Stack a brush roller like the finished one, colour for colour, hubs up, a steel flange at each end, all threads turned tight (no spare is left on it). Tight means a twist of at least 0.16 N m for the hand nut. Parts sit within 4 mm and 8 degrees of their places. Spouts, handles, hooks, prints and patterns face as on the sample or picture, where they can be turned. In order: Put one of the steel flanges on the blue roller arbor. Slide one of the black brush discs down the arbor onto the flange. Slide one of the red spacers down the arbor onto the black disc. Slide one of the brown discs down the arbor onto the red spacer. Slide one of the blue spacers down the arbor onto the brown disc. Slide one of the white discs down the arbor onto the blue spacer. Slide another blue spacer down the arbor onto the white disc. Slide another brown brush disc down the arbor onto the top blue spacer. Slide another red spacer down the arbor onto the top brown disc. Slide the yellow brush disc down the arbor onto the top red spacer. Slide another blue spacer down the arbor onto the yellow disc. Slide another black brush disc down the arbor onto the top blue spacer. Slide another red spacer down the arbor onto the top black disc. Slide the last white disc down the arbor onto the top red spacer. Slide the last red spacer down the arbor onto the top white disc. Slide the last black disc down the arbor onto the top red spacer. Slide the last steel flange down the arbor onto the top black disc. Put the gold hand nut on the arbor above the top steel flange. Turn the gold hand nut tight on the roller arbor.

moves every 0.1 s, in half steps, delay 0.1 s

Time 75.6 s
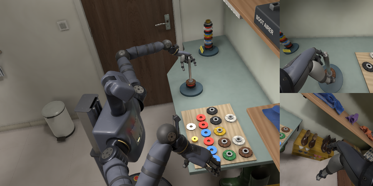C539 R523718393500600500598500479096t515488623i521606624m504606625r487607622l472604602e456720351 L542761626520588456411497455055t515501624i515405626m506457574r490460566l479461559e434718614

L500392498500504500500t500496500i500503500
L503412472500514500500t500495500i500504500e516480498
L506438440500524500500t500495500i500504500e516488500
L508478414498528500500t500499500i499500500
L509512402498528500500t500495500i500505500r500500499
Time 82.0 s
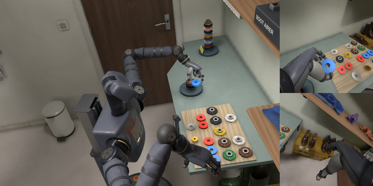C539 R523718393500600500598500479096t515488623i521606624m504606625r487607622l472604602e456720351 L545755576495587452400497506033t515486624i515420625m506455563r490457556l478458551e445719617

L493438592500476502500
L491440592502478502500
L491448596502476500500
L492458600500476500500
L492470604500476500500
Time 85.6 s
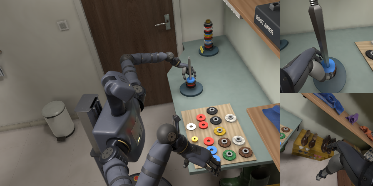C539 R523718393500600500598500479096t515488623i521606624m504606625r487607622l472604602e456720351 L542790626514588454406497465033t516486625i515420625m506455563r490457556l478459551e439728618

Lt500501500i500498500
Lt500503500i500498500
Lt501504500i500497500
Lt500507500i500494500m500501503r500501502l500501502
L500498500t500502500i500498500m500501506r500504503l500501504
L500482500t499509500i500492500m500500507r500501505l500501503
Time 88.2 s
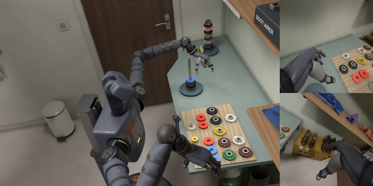C539 R523718393500600500598500479096t515488623i521606624m504606625r487607622l472604602e456720351 L563754589496588452400497502056t515502625i515405626m506456574r490460566l479461559e463727618

L543568428500520500500
L545568426500520498500
L543568426500520498500
L543566426500520500500
L543566428500520500500
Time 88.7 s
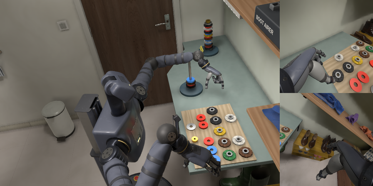C539 R523718393500600500598500479096t515488623i521606624m504606625r487607622l472604602e456720351 L575773570487588453402497521056t515502625i515405626m506456574r490460566l479461559e480742615

L543568428500518500500
L543568426500518500500
L543566426500520498500
L541566428500520498500
L534556439500516500500
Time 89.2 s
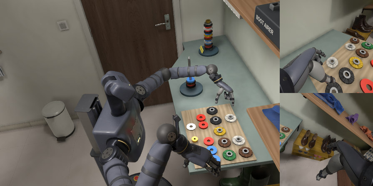C539 R523718393500600500598500479096t515488623i521606624m504606625r487607622l472604602e456720351 L586791550478587456408497539056t515502625i515405626m506456574r490460566l479461559e499759603

L526542454500512500500e540518460
L514522475e522506478
L505506492500502498500
hold
hold
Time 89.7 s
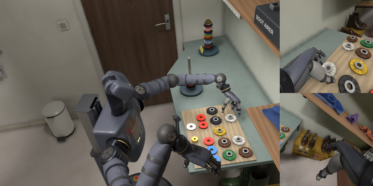C539 R523718393500600500598500479096t515488623i521606624m504606625r487607622l472604602e456719351 L592801539474587459412497548056t515502625i515405626m506456574r490460566l479461559e508765594

L500500500
hold
L500504500
L500516500
L502528498
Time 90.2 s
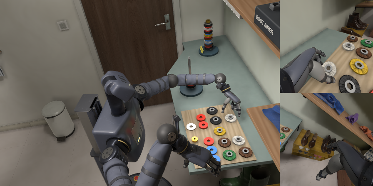C539 R523718393500600500598500479096t515488623i521606624m504606625r487607622l472604602e456719351 L592801540475587459412497548056t515502625i515405626m506456574r490460566l479461559e507765594

L502532498
L502528498
L504522498
L504516498t500497500i500504500
L502510498
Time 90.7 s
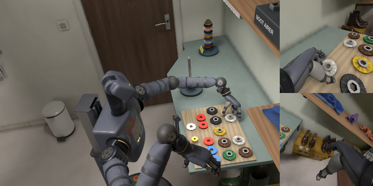C539 R523718393500600500598500479096t515488623i521606624m504606625r487607622l472604602e456719351 L593809539475587459412497548056t515502625i515405626m506456574r490460566l479461559e508768593

Lt500497500i500504500
L500502500t500497500i500504500
Lt500497500
Lt500497500i500504500
Lt500497500i500504500
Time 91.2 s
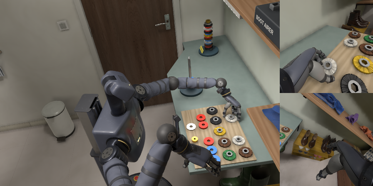C539 R523718393500600500598500479096t515488623i521606624m504606625r487607622l472604602e456719351 L593810539475587459412497548048t516497625i515412626m506456574r490460566l479461559e508768592

Lt500502500
Lt500498500
Lt500492500i500507500m500500498r500500498l500500498
Lt500486500i501510500m500500497r500500497l501500497
Lt500488500m500500497r500500497
Lt500487500i501513500m500500497r500500497l501499498
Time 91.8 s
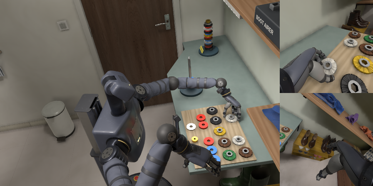C539 R523718393500600500598500479096t515488623i521606624m504606625r487607622l472604602e456719351 L593810539475587459412497548045t515495625i515413626m506456572r490460564l479461557e508768592

L500494500m500500497r500500497l500500498
L500476500m500500497l500500498
L498454504500498500500m500500497r500500497l500500498
L490428517500494500500
L481412534500490500500m500500497r500499497l500499498
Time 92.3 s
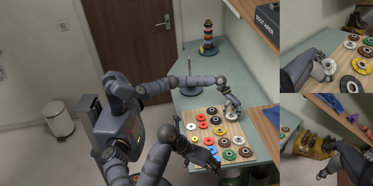C539 R523718393500600500598500479096t515488623i521606624m504606625r487607622l472604602e456719351 L592803540475587458412497547045t515495625i515414626m506456567r490460560l479460554e508767593

L467414555500482500500
L455426570500476500500t501487500m500500497l500499498
L450432578500472502500m500499498r499499499
L452430580500472502500
L452430578500474500500
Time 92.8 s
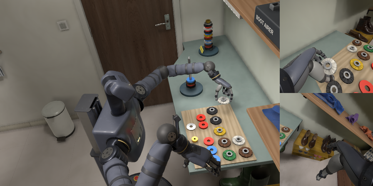C539 R523718393500600500598500479096t515488623i521606624m504606625r487607622l472604602e456719351 L584784554483588455405497530045t515495625i515414626m506456564r490459557l478459552e494755607

L452432578500474500500r500499499l500499499
L452432578498472500500
L452430578498472500500
L452430578500474502500e424430513
L452432578500474502500e429442505
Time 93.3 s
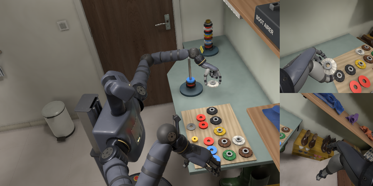C539 R523718393500600500598500479096t515488623i521606624m504606625r487607622l472604602e456719351 L570763577497588452400497502045t515495625i515414626m506455563r490458556l478458551e472734617

L452432578500472500500e428450501
L452432578500472500500e430456497
L452430578500474500500e438456492
L452434580500474502500e443464490
L450442582500472502500
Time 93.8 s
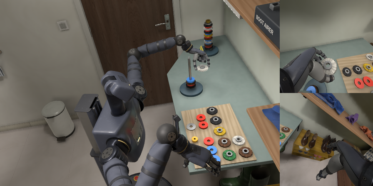C539 R523718393500600500598500479096t515488623i521606624m504606625r487607622l472604602e456720351 L558745599509587452403497477045t515495625i515414626m506455563r490458556l478458551e453720617

L448454585500472500500
L445468591502472500500
L445480587500474500500
L457492570500478500500
L471500547500486500500
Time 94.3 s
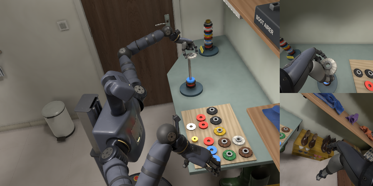C539 R523718393500600500598500479096t515488623i521606624m504606625r487607622l472604602e456719351 L545735622521587456412497453045t515495625i515414626m506455563r490458556l478458551e439714614

L488502525
L497502506502498502500
hold
L500498498t502487500i500512499r500499500
L498502500
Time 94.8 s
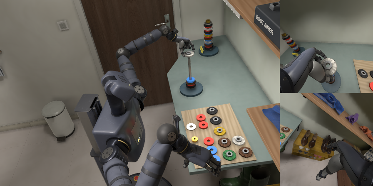C539 R523718393500600500598500479096t515488623i521606624m504606625r487607622l472604602e456719351 L542736626522588457414497449045t515495625i515414626m506455563r490458556l478458551e436713613

L500518500
L500532500
L500534500
L500530500
L498530498
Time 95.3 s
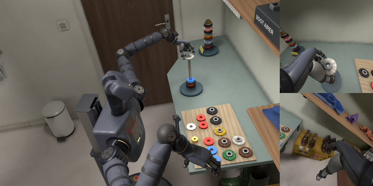C539 R523718393500600500598500479096t515488623i521606624m504606625r487607622l472604602e456720351 L542742626522588457414497449046t517495625i515414625m506455563r490457556l478458550e435715614

L498534500t499487500
L500552500
L500574500
L500590500
L500598500
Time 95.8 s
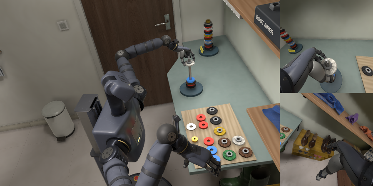C539 R523718393500600500598500479096t515488623i521606624m504606625r487607622l472604602e456719351 L542757626522588457414497449045t516495625i515413625m506455563r490457556l478458550e433718614

L500600500
L500596500
L500586500
L500570500
L498548500
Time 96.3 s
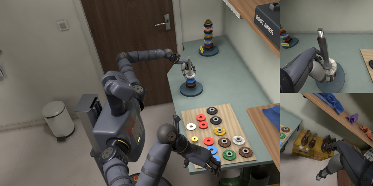C539 R523718393500600500598500479096t515488623i521606624m504606625r487607622l472604602e456719351 L542782626522588457414497449045t516495625i515413625m506455563r490457556l478458550e434723616

L498528500
hold
hold
L500500500
Lt499488500i502513500
Lt499492500i501508500
